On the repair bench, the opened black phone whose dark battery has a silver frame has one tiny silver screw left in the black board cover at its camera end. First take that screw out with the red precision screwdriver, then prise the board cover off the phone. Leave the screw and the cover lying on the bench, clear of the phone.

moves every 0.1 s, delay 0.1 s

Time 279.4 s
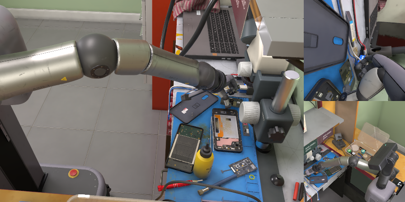C544 R560655412557580481532500595030t515510591i513567592m505537562r492534555e471582369

R459469484499500497500
R455468483499500497500
R452469482499499497500
R452469482499499497500
R452470481499500497500
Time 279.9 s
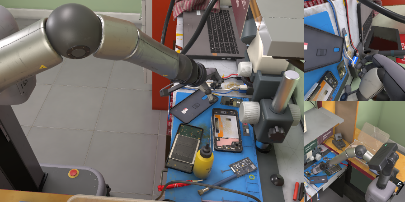C544 R543643404561577480531500595029t513510591i513567592m505537562r492534555e465560355

R452470481499500497500
R454472481499500498500
R467479487
R481488493
R493496498
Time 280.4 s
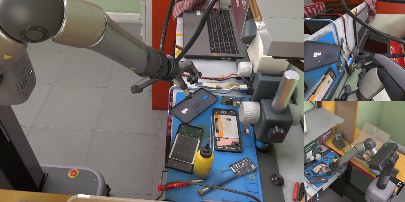C544 R527633398564574479531500595029t513510591i513567592m505537562r492534555e456548346

hold
hold
hold
hold
hold
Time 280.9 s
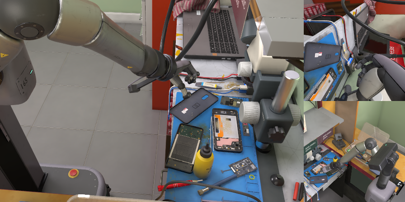C544 R527633398563575479531500595029t513510591i513567592m505537562r492534555e455547346

hold
hold
hold
hold
hold
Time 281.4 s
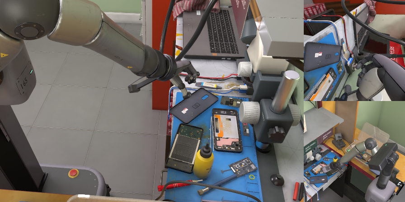C544 R527633398563575479531500595029t513510591i513567592m505537562r492534555e455547346

done
